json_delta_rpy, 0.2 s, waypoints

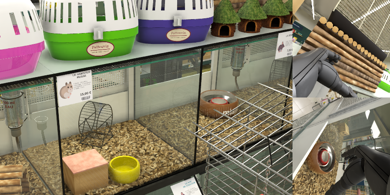R 428 -299 208, 50 -6 -86, 26 96 9, 81, tips 13 -11 103, 18 89 104, 3 90 105, -10 90 102, -23 87 86. L 301 -63 483, 29 -95 -6, -88 -24 -42, 81, tips 13 10 103, 18 -89 104, 3 -90 105, -11 -90 102, -24 -88 86. Camera 1754 -1384 797, -76 51 -40, 55 83 1

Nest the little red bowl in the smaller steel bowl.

{"done": true}
